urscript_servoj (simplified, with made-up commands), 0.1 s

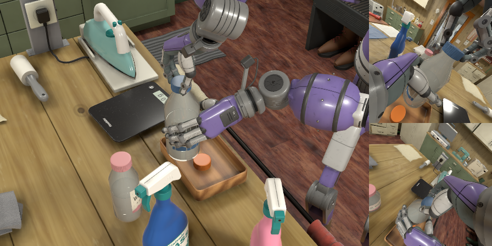R joints 137 40 -120 83 87 -110 137, 521 -331 267, 0 0 -100, -23 -97 0, 30, tips 29 25 123, 22 70 125, 4 69 124, -10 44 55. L joints 83 -11 -88 70 0 -42 146, 521 -337 160, 14 -90 -42, -99 -16 -1, 90, tips 14 8 124, 21 -98 125, 4 -96 126, -13 -97 122. Torso joints 478. Camera 1203 179 917, -60 -44 -67, -58 81 -2
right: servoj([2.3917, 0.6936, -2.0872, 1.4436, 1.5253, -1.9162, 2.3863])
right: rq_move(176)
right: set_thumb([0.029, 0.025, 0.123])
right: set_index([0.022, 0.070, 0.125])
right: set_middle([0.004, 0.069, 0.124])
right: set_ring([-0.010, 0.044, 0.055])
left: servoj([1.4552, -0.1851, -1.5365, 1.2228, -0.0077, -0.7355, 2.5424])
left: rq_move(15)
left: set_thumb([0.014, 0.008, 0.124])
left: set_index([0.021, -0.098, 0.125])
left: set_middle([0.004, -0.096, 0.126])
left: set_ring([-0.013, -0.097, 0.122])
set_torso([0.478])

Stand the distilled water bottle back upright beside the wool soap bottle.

right: servoj([2.3939, 0.6934, -2.0856, 1.4448, 1.5262, -1.9186, 2.3874])
right: rq_move(215)
right: set_thumb([0.020, 0.062, 0.108])
right: set_index([0.020, 0.049, 0.118])
right: set_middle([0.005, 0.053, 0.117])
left: servoj([1.4539, -0.1779, -1.5353, 1.2376, -0.0093, -0.7442, 2.5424])
left: rq_move(1)
left: set_thumb([0.015, 0.012, 0.123])
left: set_index([0.021, -0.103, 0.125])
left: set_middle([0.004, -0.101, 0.126])
left: set_ring([-0.013, -0.101, 0.122])
